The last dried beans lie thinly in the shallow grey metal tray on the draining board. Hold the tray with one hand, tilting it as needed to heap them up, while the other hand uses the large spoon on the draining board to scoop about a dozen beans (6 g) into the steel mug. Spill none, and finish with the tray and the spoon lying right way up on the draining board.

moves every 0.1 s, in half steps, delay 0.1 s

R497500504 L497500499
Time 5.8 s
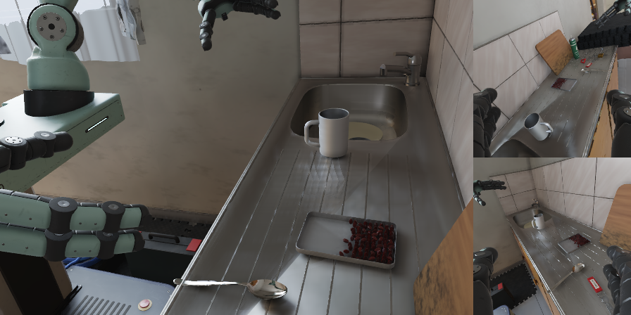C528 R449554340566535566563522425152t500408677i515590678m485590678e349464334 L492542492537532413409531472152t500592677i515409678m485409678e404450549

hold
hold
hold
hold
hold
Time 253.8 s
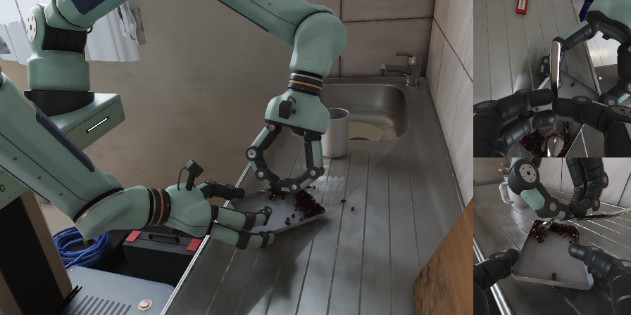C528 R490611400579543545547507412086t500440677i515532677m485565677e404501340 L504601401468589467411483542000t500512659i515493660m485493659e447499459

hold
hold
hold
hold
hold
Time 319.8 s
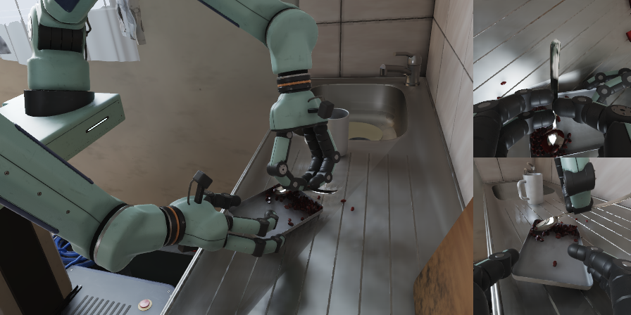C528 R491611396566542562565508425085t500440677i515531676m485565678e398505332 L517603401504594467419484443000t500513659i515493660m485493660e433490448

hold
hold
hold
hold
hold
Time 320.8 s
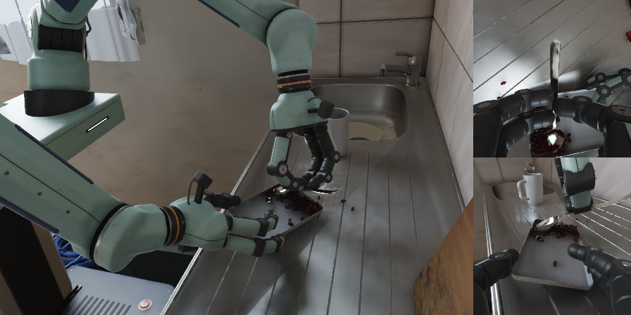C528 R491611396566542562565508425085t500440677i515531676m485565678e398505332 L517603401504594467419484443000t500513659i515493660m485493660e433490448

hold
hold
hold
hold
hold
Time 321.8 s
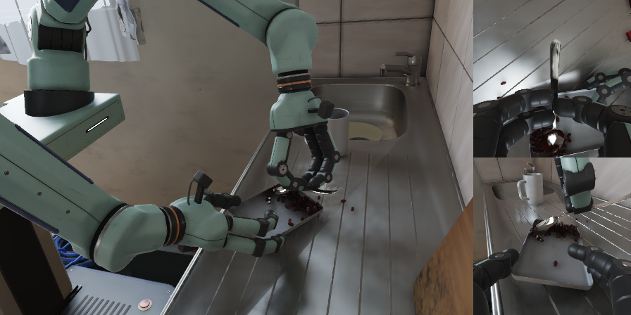C528 R491611396566542562565508425085t500440677i515531676m485565678e398505332 L517603401504594467419484443000t500513659i515493660m485493660e433490448

hold
hold
hold
hold
hold
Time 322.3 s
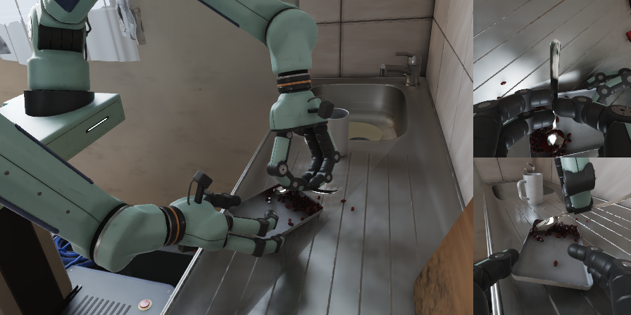C528 R491611396566542562565508425085t500440677i515531676m485565678e398505332 L517603401504594467419484443000t500513659i515493660m485493660e433490448

hold
hold
hold
hold
hold
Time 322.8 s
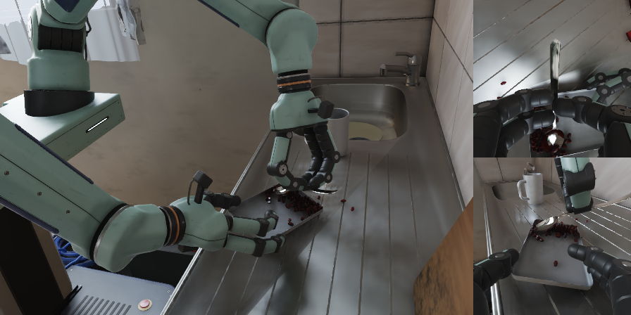C528 R491611396566542562565508425085t500440677i515531676m485565678e398505332 L517603401504594467419484443000t500513659i515493660m485493660e433490448

hold
hold
hold
hold
hold
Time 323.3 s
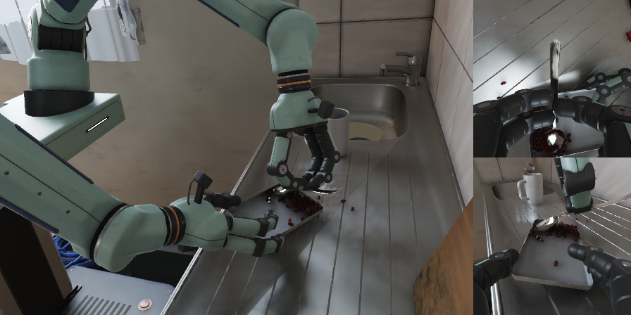C528 R491611396566542562565508425085t500440677i515531676m485565678e398505332 L517603401504594467419484443000t500513659i515493660m485493660e433490448

hold
hold
hold
hold
hold
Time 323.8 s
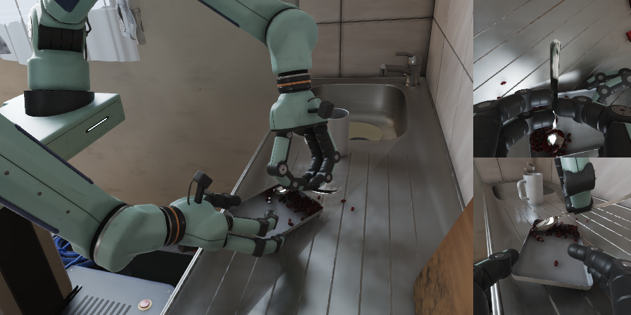C528 R491611396566542562565508425085t500440677i515531676m485565678e398505332 L517603401504594467419484443000t500513659i515493660m485493660e433490448

hold
hold
hold
hold
hold
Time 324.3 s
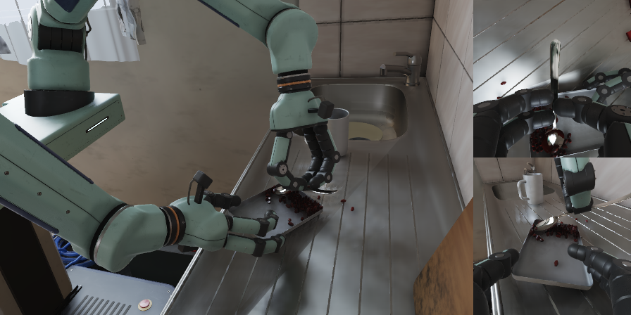C528 R491611396566542562565508425085t500440677i515531676m485565678e398505332 L517603401504594467419484443000t500513659i515493660m485493660e433490448

hold
hold
hold
hold
hold
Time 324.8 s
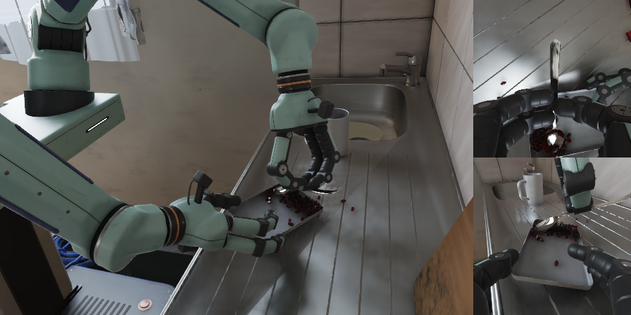C528 R491611396566542562565508425085t500440677i515531676m485565678e398505332 L517603401504594467419484443000t500513659i515493660m485493660e433490448

hold
hold
hold
hold
hold
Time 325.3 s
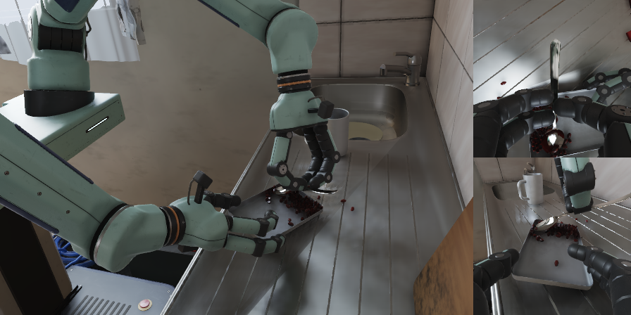C528 R491611396566542562565508425085t500440677i515531676m485565678e398505332 L517603401504594467419484443000t500513659i515493660m485493660e433490448

hold
L497500504502500499500
hold
L496502502503500501500
hold
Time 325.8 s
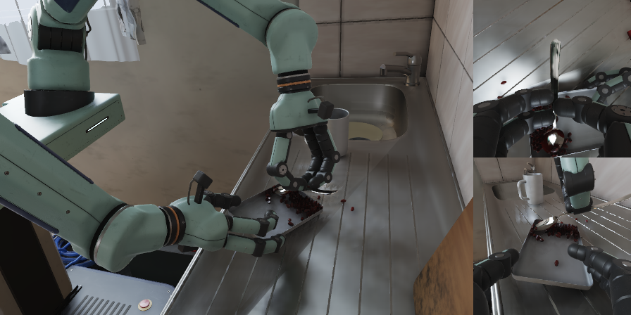C528 R491611396566542562565508425085t500440677i515531676m485565678e398505332 L517603401504595468419484443000t500513659i515493660m485493660e433491448

L497502504503500501500
L497502504503500501500
L496502502503500501500
L496502502503500501500
L496504502504500503500
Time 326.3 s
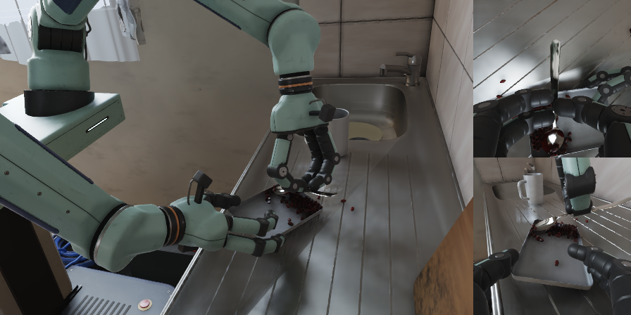C528 R491611396566542562565507425085t500440677i515531676m485565678e398505332 L516604401503596471419485443000t500513659i515493660m485493660e433492446

L496504502505500502500
R496500502
L496502502503500501500
L499502503503500501500
L499504503505500502500
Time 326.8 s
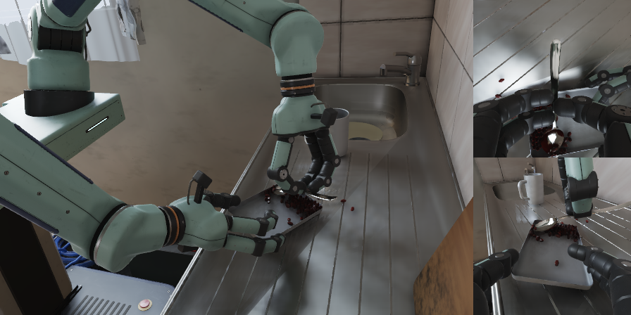C528 R491611396566542562566507425085t500440677i515531676m485565678e398505332 L517604401501597474419485443000t500513659i515493660m485493660e433495445

L496504502
L496504502503498501500
hold
L497500504502500499500
hold
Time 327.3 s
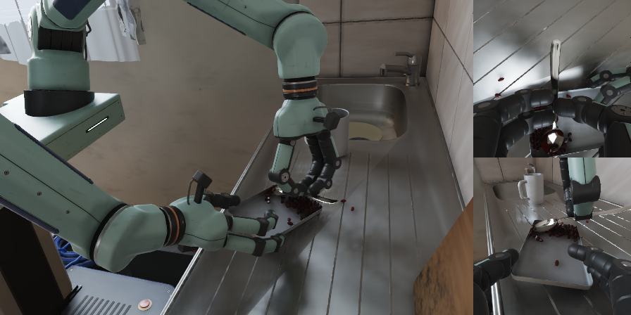C528 R491611396566542562566507425085t500440676i515531676m485565678e398505332 L517605401500597477420486442000t500513659i515493660m485493660e433497444

hold
hold
hold
hold
hold
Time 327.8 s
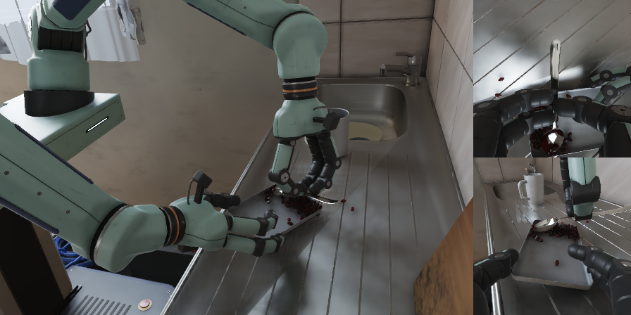C528 R491611396566542562566507425085t500440676i515531676m485565678e398505332 L517605401500597477420486442000t500513659i515493660m485493660e433497444

hold
hold
hold
hold
hold
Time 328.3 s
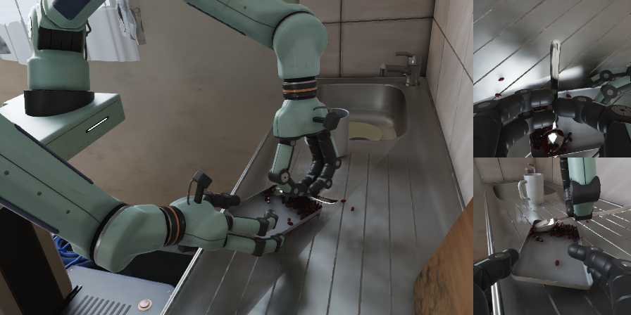C528 R491611396566542562566507425085t500440676i515531676m485565678e398505332 L517605401500597477420486442000t500513659i515493660m485493660e433497444

hold
hold
hold
hold
hold
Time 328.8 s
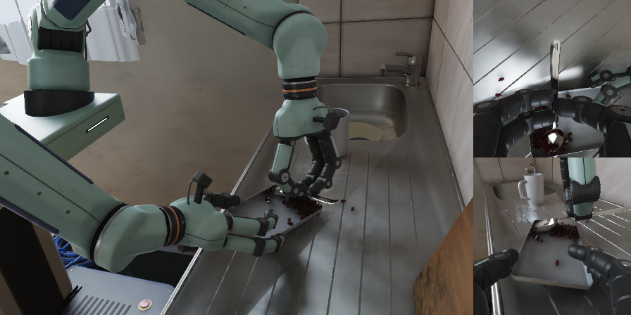C528 R491611396566542562566507425085t500440676i515531676m485565678e398505332 L517605401500597477420486442000t500513659i515493660m485493660e433497444

hold
hold
hold
hold
hold
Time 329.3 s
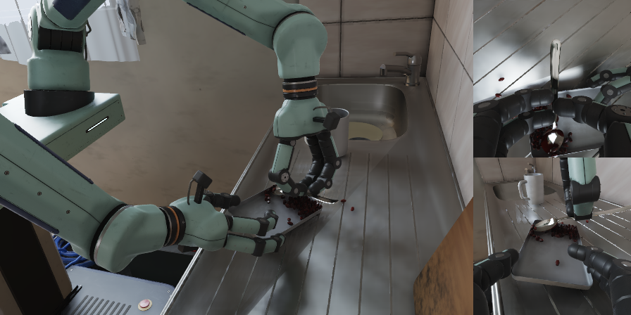C528 R491611396566542562566507425085t500440676i515531676m485565678e398505332 L517605401500597477420486442000t500513659i515493660m485493660e433497444

hold
hold
hold
hold
hold
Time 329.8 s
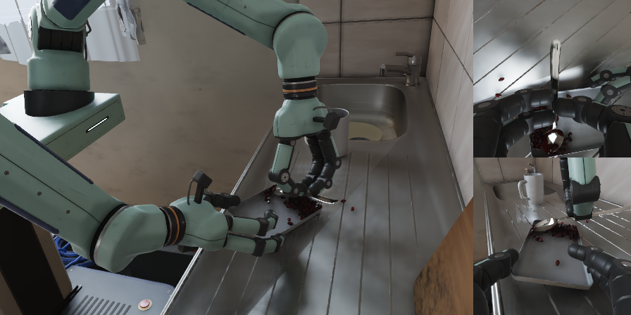C528 R491611396566542562566507425085t500440676i515531676m485565678e398505332 L517605401500597477420486442000t500513659i515493660m485493660e433497444

hold
hold
hold
hold
hold
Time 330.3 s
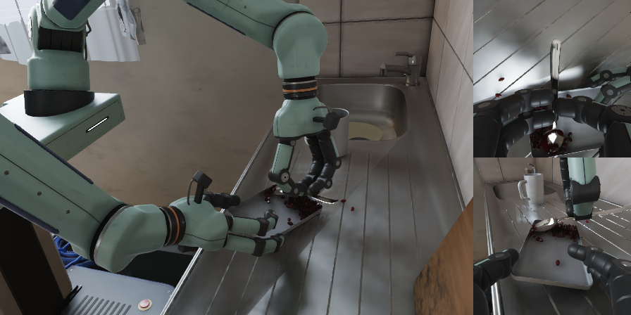C528 R491611396566542562566507425085t500440676i515531676m485565678e398505332 L517605401500597477420486442000t500513659i515493660m485493660e433497444

hold
hold
hold
hold
hold
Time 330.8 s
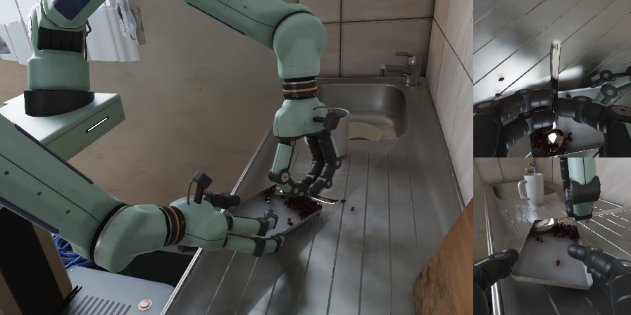C528 R491611396566542562566507425085t500440676i515531676m485565678e398505332 L517605401500597477420486442000t500513659i515493660m485493660e433497444

hold
hold
hold
hold
hold
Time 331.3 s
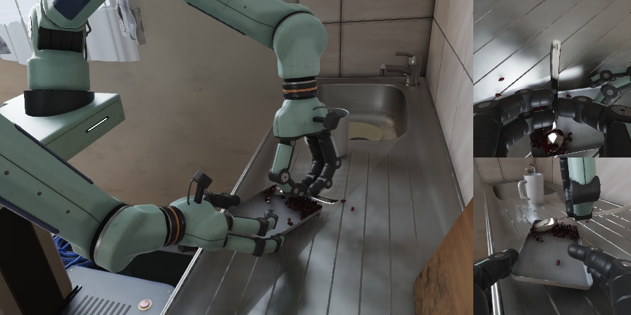C528 R491611396566542562566507425085t500440676i515531676m485565678e398505332 L517605401500597477420486442000t500513659i515493660m485493660e433497444

hold
hold
hold
hold
hold
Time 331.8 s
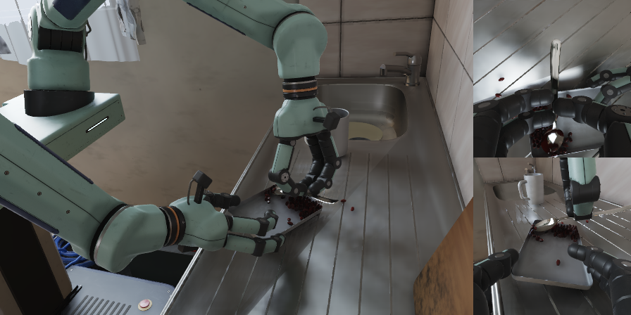C528 R491611396566542562566507425085t500440676i515531676m485565678e398505332 L517605401500597477420486442000t500513659i515493660m485493660e433497444

hold
hold
hold
hold
hold
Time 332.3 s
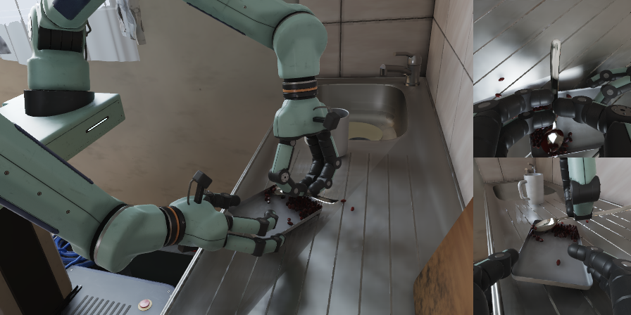C528 R491611396566542562566507425085t500440676i515531676m485565678e398505332 L517605401500597477420486442000t500513659i515493660m485493660e433497444

hold
hold
hold
hold
L498500501
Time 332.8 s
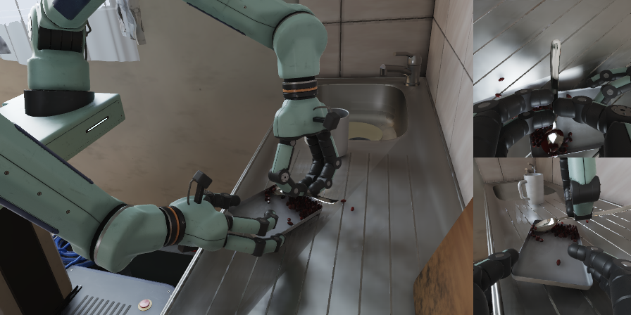C528 R491611396566542562566507425085t500440676i515531676m485565678e398505332 L517605401500597477420486442000t500513659i515493660m485493660e433497444

L500500500
L501500497
L502498495
L498496492503502496500
L495492489505506493500
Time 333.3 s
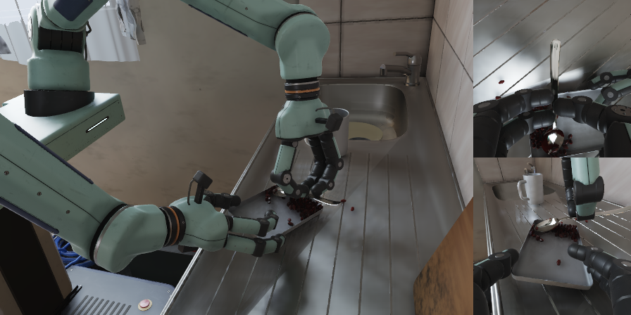C528 R491611396566542562565508425085t500440676i515531676m485565678e398505332 L517605400500598478419487442000t500513659i515493660m485493660e434499443

L492486484508510489500
L493482486507514488500
L491480486503518488500
L492478488499522485500
L492474488497526484500
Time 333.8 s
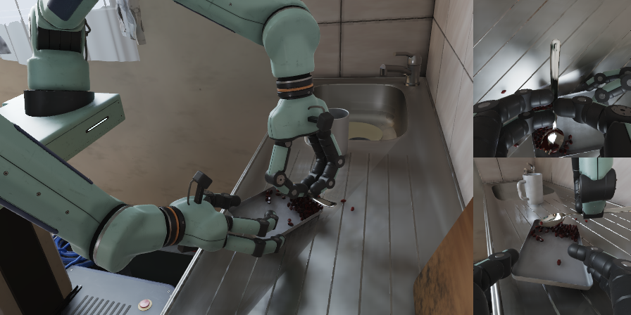C528 R491611396566542562565508425085t500440676i515531676m485565678e398505332 L516601395508598481411498454000t500513659i515493660m485493660e428495440

L494472487495526485500
L495472489493526486500
R495500504499500498500 L494474487493526486500
R495500504496500495500 L492472488493526486500e526520507
R495500504493500495500 L492474488493526486500
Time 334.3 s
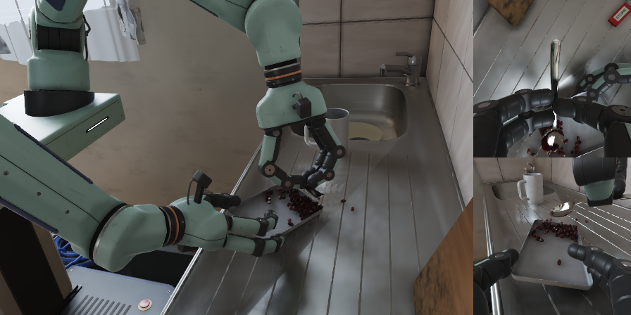C528 R491611396567542561565506425085t500440676i515531676m485565678e398505332 L516595392515595474404508475000t500513659i515493660m485493660e425487443

R495498504489498492500 L493474490493526486500
R495498507486498489500 L494476492495524485500
R495498507486500489500 L495480494495518489500
R493498508486500489500 L495488494496512493500
R494498505486500489500
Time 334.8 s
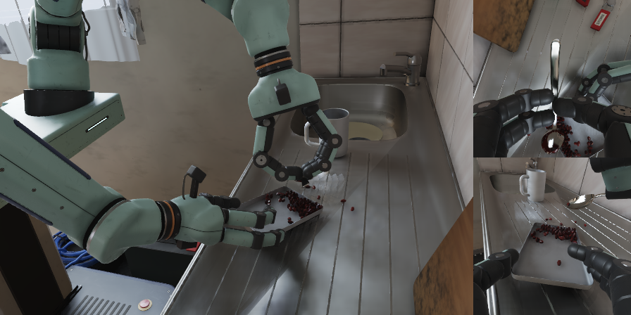C528 R491611396570544556566490425085t500440676i515531676m485565678e398503333 L515588388519592466402519495000t500513659i515493660m485493660e424479448

R494498505485498487500 L496498502
R494498505485498487500
R495498507485498487500
R495498507485500487500
R495498507485500487500
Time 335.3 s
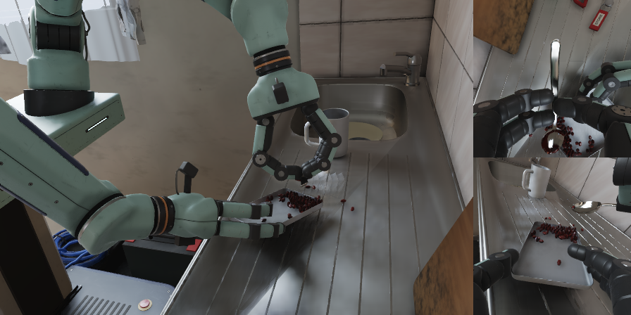C528 R490610396574543551565473429085t500440676i515531676m485565678e400501336 L514588388519592465402519496000t500513659i515493660m485493660e424479448

R495498507486498489500
R496498506487498491500
R495500504490500494500
R495500504496500495500
hold
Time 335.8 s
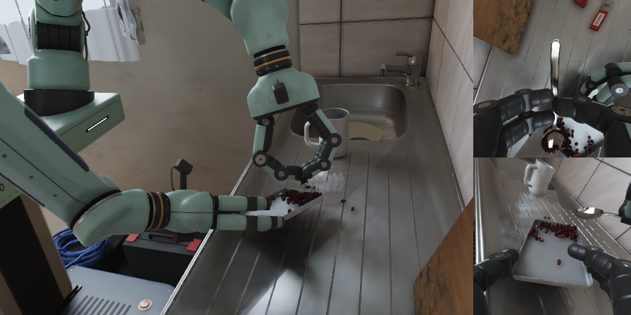C528 R490610397577543548563462432085t500440676i515531676m485565678e402499338 L514588388519592465402519496000t500513659i515493660m485493660e424479448

R497500504499500498500
hold
R495500504
hold
hold
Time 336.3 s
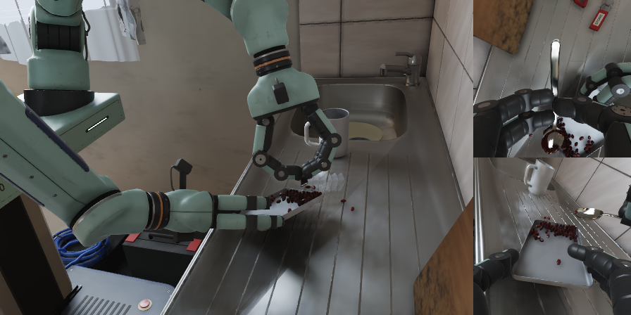C528 R490610397577542547563462432085t500440676i515531676m485565678e402499339 L514588388519592465402519496000t500513659i515493660m485493660e424479448

hold
hold
hold
hold
hold
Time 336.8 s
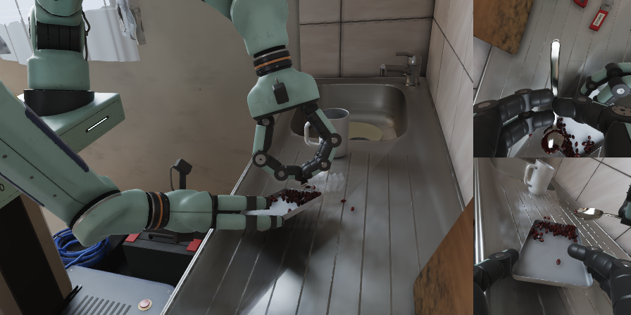C528 R490610397577542547563462432085t500440676i515531676m485565678e402499339 L514588388519592465402519496000t500513659i515493660m485493660e424479448

hold
hold
hold
hold
hold
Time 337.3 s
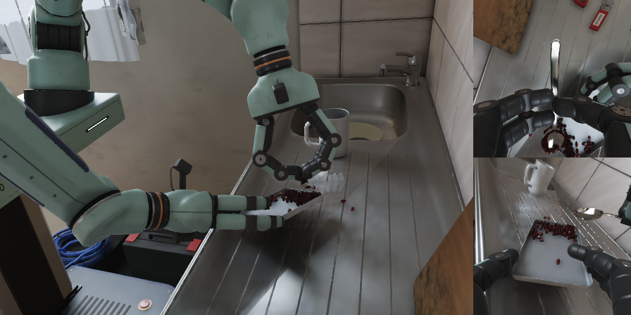C528 R490610397577543547563462432085t500440676i515531676m485565678e402499339 L514588388519592465402519496000t500513659i515493660m485493660e424479448

hold
hold
hold
hold
hold
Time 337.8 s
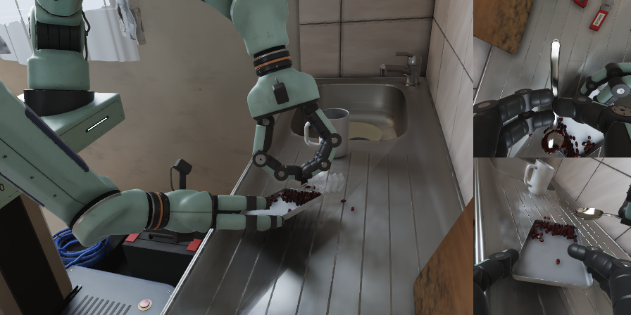C528 R490610397577543547563462432085t500440676i515531676m485565678e402499339 L514588388519592465402519496000t500513659i515493660m485493660e424479448

hold
hold
hold
hold
hold
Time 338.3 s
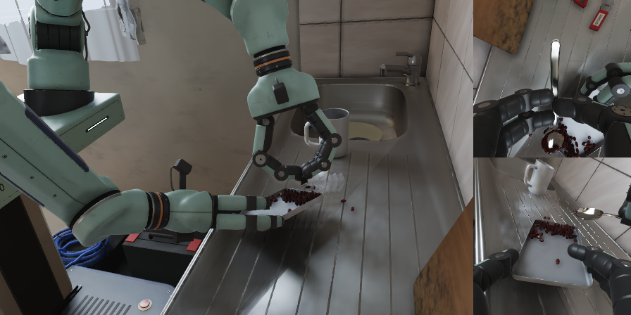C528 R490610397577543547563462432085t500440676i515531676m485565678e402499339 L514588388519592465402519496000t500513659i515493660m485493660e424479448

hold
hold
hold
hold
hold
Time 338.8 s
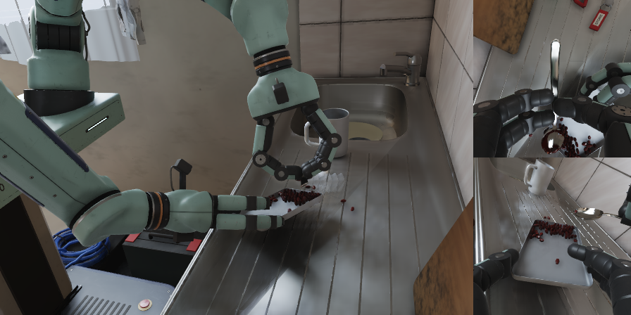C528 R490610397577543547563462432085t500440676i515531676m485565678e402499339 L514588388519592465402519496000t500513659i515493660m485493660e424479448

hold
hold
hold
hold
hold
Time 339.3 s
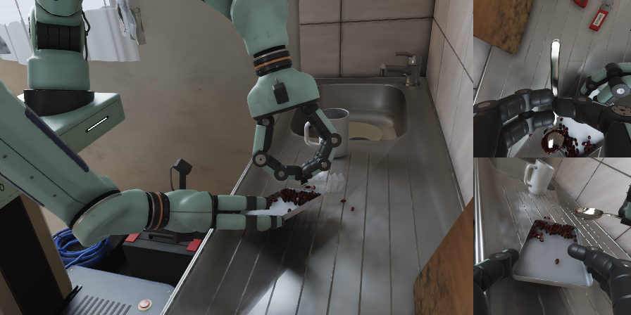C528 R490610397577543547563462432085t500440676i515531676m485565678e402499339 L514588388519592465402519496000t500513659i515493660m485493660e424479448

hold
hold
hold
hold
hold
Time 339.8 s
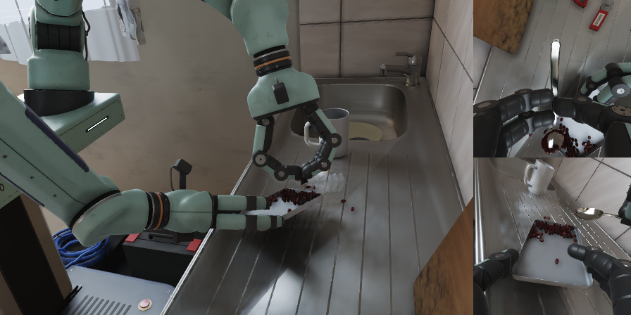C528 R490610397577542547563462432085t500440676i515531676m485565678e402499339 L514588388519592465402519496000t500513659i515493660m485493660e424479448

hold
hold
hold
hold
hold
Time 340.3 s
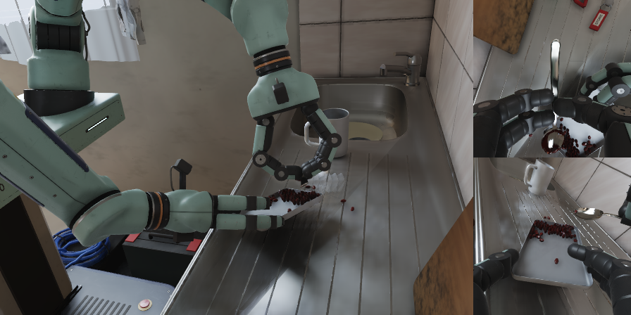C528 R490610397577543547563462432085t500440676i515531676m485565678e402499339 L514588388519592465402519496000t500513659i515493660m485493660e424479448

Lt500496497i500502499m500502499
hold
hold
hold
hold
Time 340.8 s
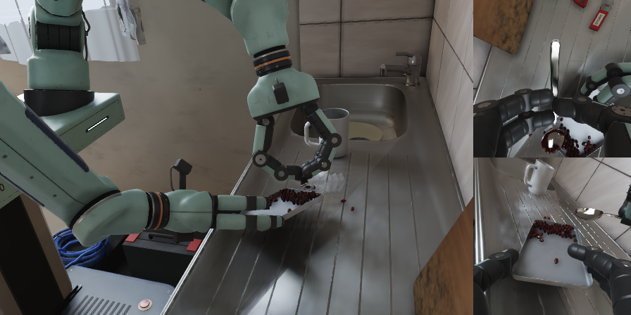C528 R490610397577543547563462432085t500440676i515531676m485565678e402499339 L514588388519592465402519496000t500513659i515493660m485493660e424479448

hold
hold
hold
hold
hold
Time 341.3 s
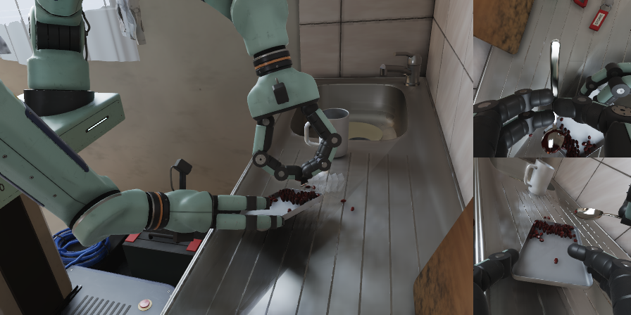C528 R490610397577543547563462432085t500440676i515531676m485565678e402499339 L514588388519592465402519496000t500513659i515493660m485493660e424479448

hold
hold
hold
hold
hold
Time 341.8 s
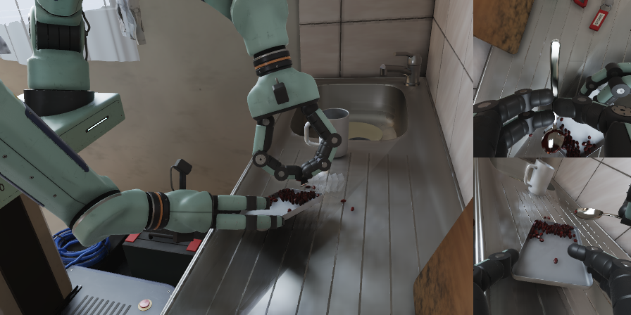C528 R490610397577542547563462432085t500440676i515531676m485565678e402499339 L514588388519592465402519496000t500513659i515493660m485493660e424479448

hold
hold
hold
hold
hold
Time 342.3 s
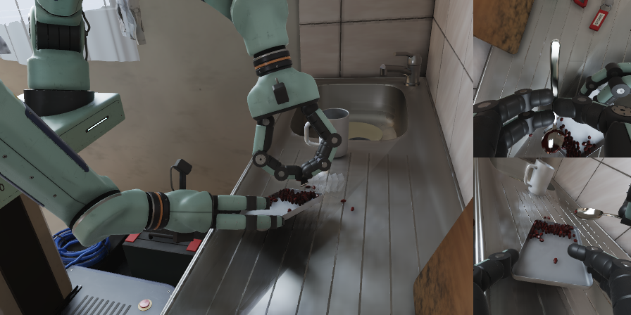C528 R490610397577542547563462432085t500440676i515531676m485565678e402499339 L514588388519592465402519496000t500513659i515493660m485493660e424479448

hold
hold
hold
hold
hold
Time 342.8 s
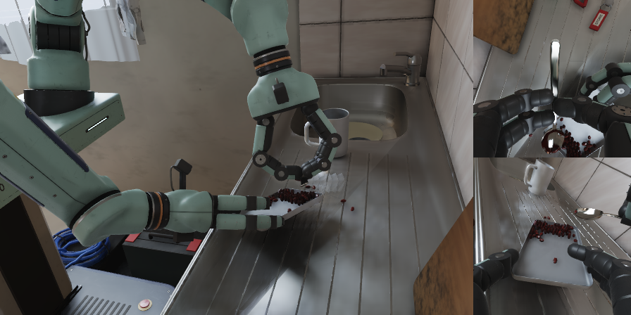C528 R490610397577543547563462432085t500440676i515531676m485565678e402499339 L514588388519592465402519496000t500513659i515493660m485493660e424479448

hold
hold
hold
hold
hold
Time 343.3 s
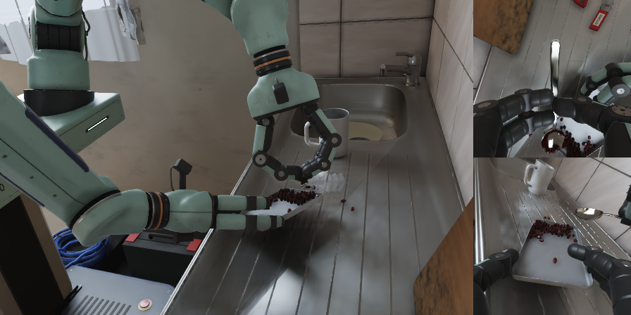C528 R490610397577542547563462432085t500440676i515531676m485565678e402499339 L514588388519592465402519496000t500513659i515493660m485493660e424479448

hold
hold
hold
hold
hold
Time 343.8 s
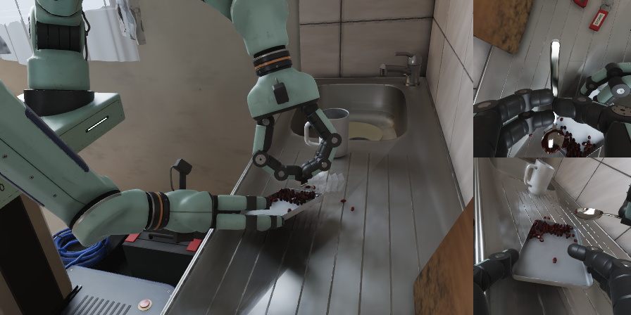C528 R490610397577542547563462432085t500440676i515531676m485565678e402499339 L514588388519592465402519496000t500513659i515493660m485493660e424479448

hold
hold
hold
hold
hold
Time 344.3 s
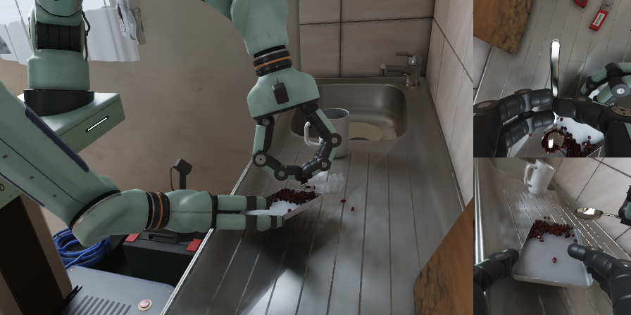C528 R490610397577542547563462432085t500440676i515531676m485565678e402499339 L514588388519592465402519496000t500513659i515493660m485493660e424479448

hold
hold
hold
hold
hold
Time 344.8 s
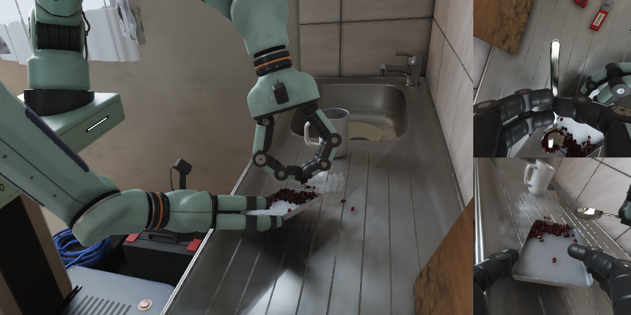C528 R490610397577542547563462432085t500440676i515531676m485565678e402499339 L514588388519592465402519496000t500513659i515493660m485493660e424479448

hold
hold
hold
hold
hold
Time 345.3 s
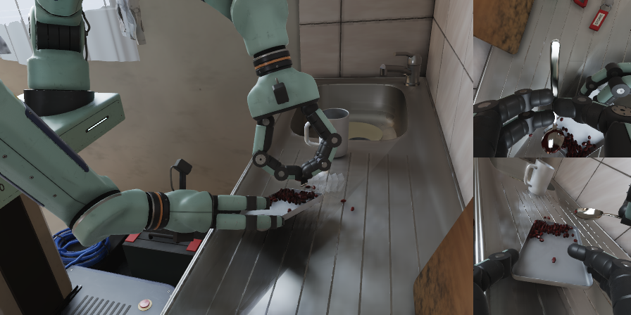C528 R490610397577542547563462432085t500440676i515531676m485565678e402499339 L514588388519592465402519496000t500513659i515493660m485493660e424479448

hold
hold
hold
hold
hold
